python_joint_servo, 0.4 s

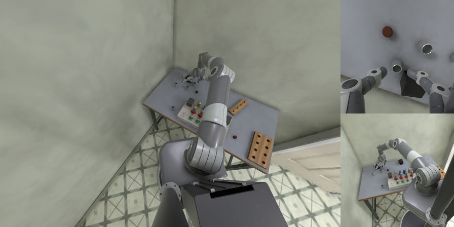R joints 30 77 29 46 -47 63 -101, 799 -236 882, 14 2 -99, 24 97 5, 45, tips 0 -35 175, 30 125 157, 0 33 178, -30 125 157. Torso joints 877. Camera 5 146 1728, 48 -8 -87, -16 -99 0
arm.servo_j([0.525, 1.352, 0.500, 0.811, -0.817, 1.105, -1.770])
arm.gripper.move(0.045)
arm.move_thumb(0.000, -0.035, 0.175)
arm.move_index(0.030, 0.125, 0.157)
arm.move_middle(0.000, 0.033, 0.178)
arm.move_ring(-0.030, 0.125, 0.157)
torso.move(0.877)

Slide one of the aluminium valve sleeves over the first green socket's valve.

arm.servo_j([0.501, 1.401, 0.495, 0.732, -0.819, 1.110, -1.785])
